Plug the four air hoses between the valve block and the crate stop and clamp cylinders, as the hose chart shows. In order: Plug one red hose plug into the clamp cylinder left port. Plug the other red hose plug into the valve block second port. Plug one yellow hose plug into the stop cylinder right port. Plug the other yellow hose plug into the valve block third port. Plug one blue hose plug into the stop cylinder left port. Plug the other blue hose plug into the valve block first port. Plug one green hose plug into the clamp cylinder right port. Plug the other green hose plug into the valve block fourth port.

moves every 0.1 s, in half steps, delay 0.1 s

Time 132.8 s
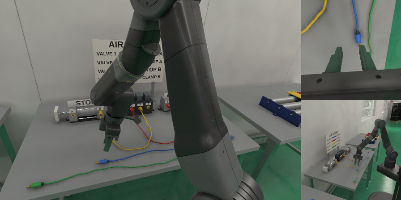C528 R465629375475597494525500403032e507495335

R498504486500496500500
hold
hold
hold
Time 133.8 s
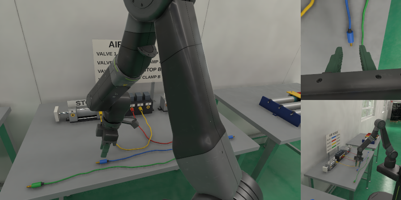C528 R464631372475597493529500404032e505495334

hold
R500514498
R500532498
R500544500
R502548500
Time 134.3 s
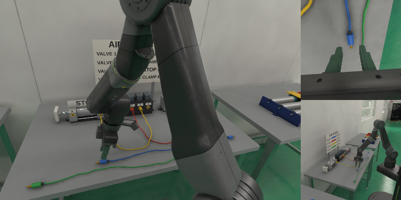C528 R463635371475597492529500404032e502497336

R502542498
R500532498
R502518498
hold
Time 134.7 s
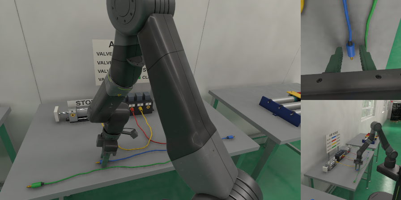C528 R463644371476597492529500404032e496502341

hold
R502498500500500500468
hold
hold
hold
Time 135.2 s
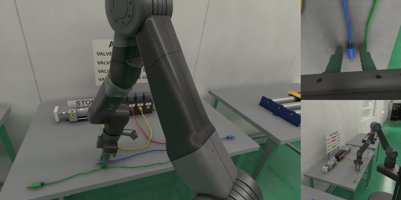C528 R463645371476597492529500404032e496503342

hold
hold
hold
hold
R496480503500504500500
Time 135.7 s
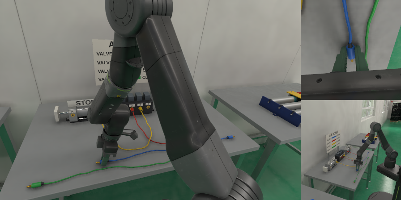C528 R463645371476597492529500404014e496503342

R491458508500510500500
R486434513500518502500
R481422518500524500500
R474428525500526500500
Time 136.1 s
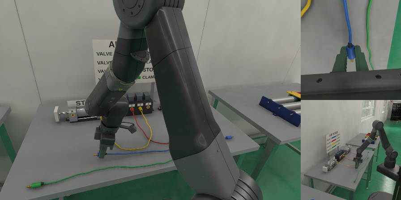C528 R461634374474597495519500402014e501498337

R469446530500530500500
R463468533500532500500
R458484536500534500500
R458494540500534502500
